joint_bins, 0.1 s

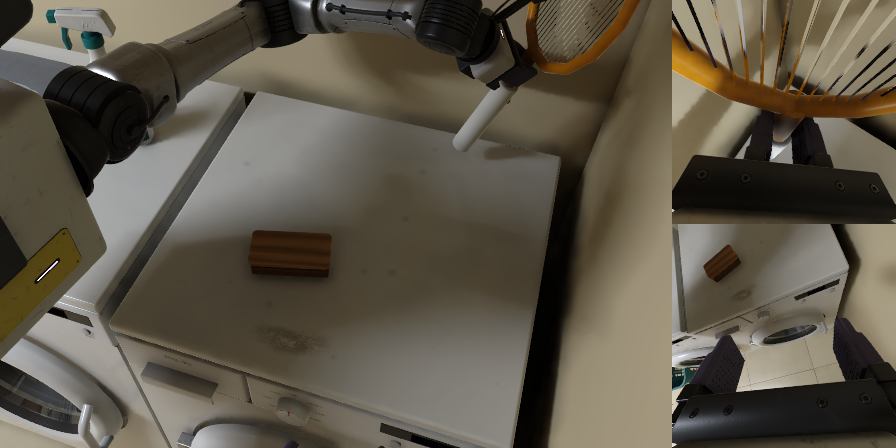R joints 72 26 -51 94 -75 80 -23, 528 -18 252, -13 76 -63, 99 4 -16, 94. L joints 0 81 17 106 42 -83 41, 463 663 234, 50 59 -64, 61 -76 -23, 21. Torso joints 281. Base. Camera 624 -182 846, -32 56 -77, 87 49 0

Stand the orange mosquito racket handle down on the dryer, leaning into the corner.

128 128 128 128 128 128 128 255 135 148 101 123 134 146 156 1 128 128 128 128
